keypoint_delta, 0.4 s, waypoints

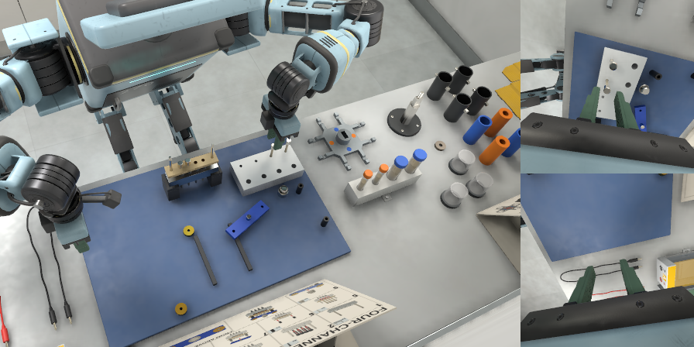R -261 885 378, 0 100 0, 42 0 -91, 42. L 144 947 689, 0 100 -1, 42 -1 -91, 26. Base. Camera 1066, 10 85 52, 99 -11 0

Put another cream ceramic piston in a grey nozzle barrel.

R500500500 L501523499499501502498500502 B500500500
